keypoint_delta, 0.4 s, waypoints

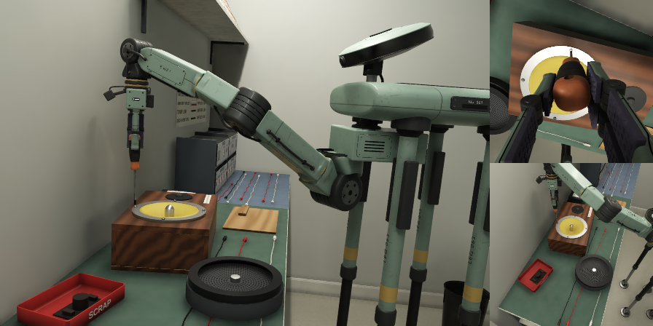R -299 139 1153, 0 100 0, -24 0 97, 31. Base. Camera 462, 1 15 99, 100 -7 0

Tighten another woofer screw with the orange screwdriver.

R503501497506499542494499458 B500500500
